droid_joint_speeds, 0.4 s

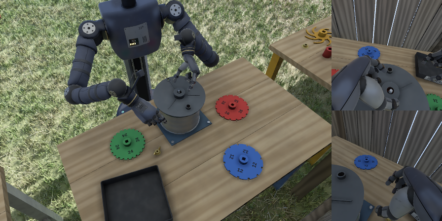R joints 62 31 -44 96 64 -72 37, 610 -63 225, -6 43 -90, 94 32 9, 35, tips 15 12 125, 15 81 126, 7 44 74, -10 40 66, -21 40 59. L joints 40 27 -25 136 31 -101 94, 497 92 255, 29 -66 -69, -90 -44 5, 46, tips 15 -5 124, 15 -89 125, 6 -43 74, -10 -40 66, -21 -39 60. Torso joints 605. Base. Camera 1188 -210 1022, -59 18 -79, 36 93 -6

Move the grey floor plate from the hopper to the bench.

[0.00, 0.00, 0.00, 0.00, 0.00, 0.00, 0.00, 0.63, 0.000, 0.000, 0.000, 0.000, 0.000, 0.000, 0.000, 0.000, 0.000, 0.000, 0.000, 0.000, 0.000, 0.000, 0.000, 0.03, -0.07, -0.08, -0.03, -0.06, -0.03, 0.04, 0.52, 0.000, 0.000, 0.000, 0.000, 0.000, 0.000, 0.000, 0.000, 0.000, 0.000, 0.000, 0.000, 0.000, 0.000, 0.000, 0.000, 0.000, 0.000, 0.000]
